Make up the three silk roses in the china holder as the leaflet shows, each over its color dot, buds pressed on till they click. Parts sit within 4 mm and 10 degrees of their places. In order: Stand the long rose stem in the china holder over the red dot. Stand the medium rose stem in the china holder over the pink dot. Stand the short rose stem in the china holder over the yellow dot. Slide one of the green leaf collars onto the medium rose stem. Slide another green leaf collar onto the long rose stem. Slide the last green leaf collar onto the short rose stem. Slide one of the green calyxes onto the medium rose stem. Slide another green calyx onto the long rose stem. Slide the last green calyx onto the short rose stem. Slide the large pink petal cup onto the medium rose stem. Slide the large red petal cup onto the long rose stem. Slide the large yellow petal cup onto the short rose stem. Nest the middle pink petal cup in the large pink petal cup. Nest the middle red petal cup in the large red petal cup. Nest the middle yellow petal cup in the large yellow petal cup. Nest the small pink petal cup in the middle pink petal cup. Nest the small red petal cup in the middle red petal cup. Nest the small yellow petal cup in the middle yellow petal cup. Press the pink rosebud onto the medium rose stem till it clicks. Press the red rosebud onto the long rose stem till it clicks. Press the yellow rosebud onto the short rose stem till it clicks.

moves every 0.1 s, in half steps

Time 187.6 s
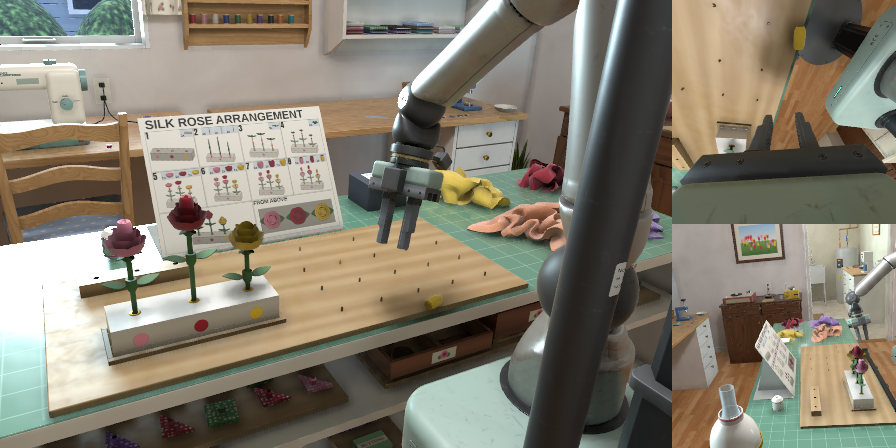C523 R527597459486595473573491432032e574488413

R583568519526504465500
R562570516522504472500
R537566509516504480500
R519554503511502487500
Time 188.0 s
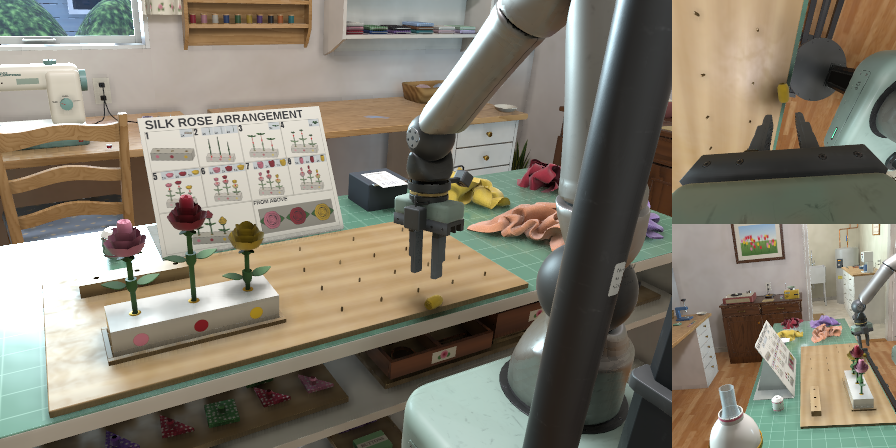C523 R541612463505599489568488428032e570489415

R506532500
R502510500501500498500
hold
hold
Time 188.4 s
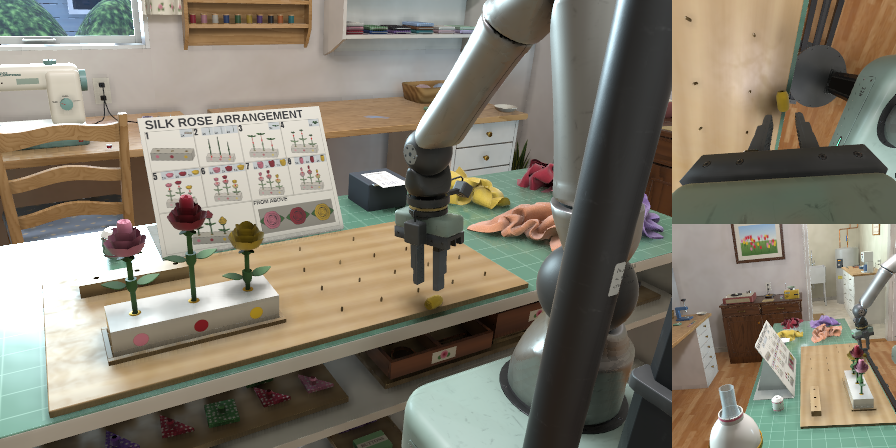C523 R542616463508599491568488427032e566489417

R502526500500502500500
R503550497500504500500e446512522
R503552497e446514524
R503538497
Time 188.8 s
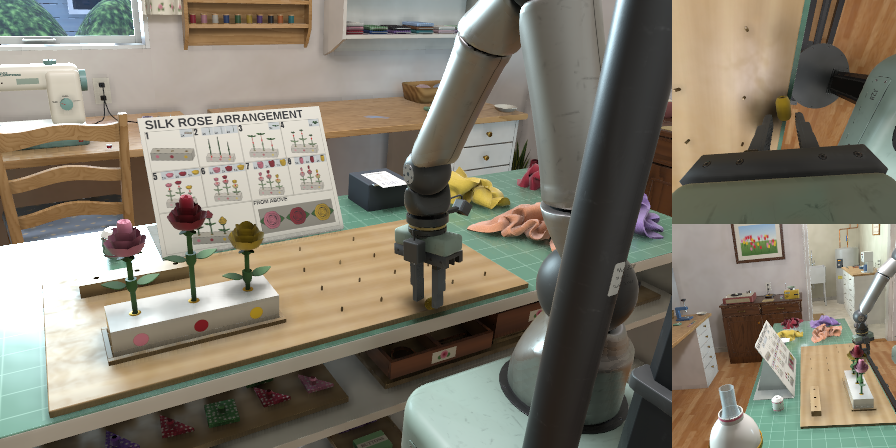C523 R543625462508599491566488426032e558491421

R503520497
hold
hold
R499500502500500500496
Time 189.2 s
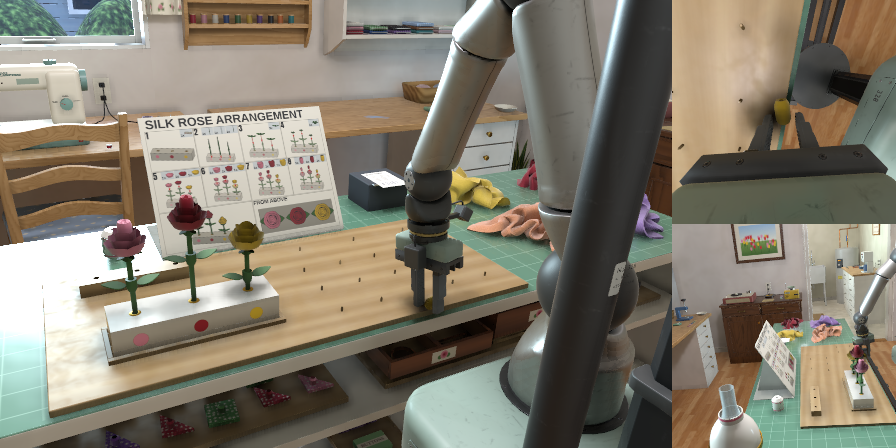C523 R543627462508599491566488426030e556492422

hold
R500500500500500500496
hold
R500500500500500500496
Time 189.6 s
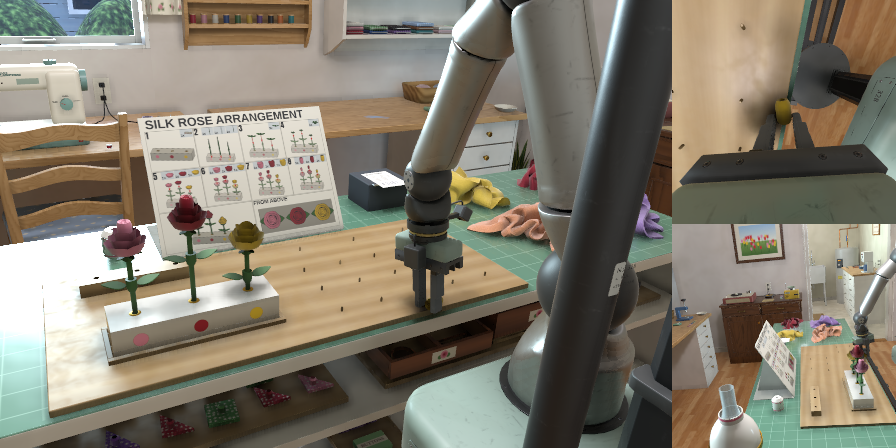C523 R543627462508599491566487426021e556492422

hold
R500500500500500500496
R500500500
R500500500500500500496
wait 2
R498482500
